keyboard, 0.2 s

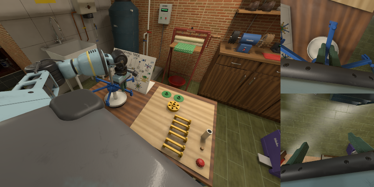R 517 227 -85, 0 100 1, 15 -1 99, 110. L -106 438 504, 1 100 0, -51 0 -86, 11. Base. Head 39 44. Camera 1424, 0 69 72, 100 0 0

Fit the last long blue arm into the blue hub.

L> x11
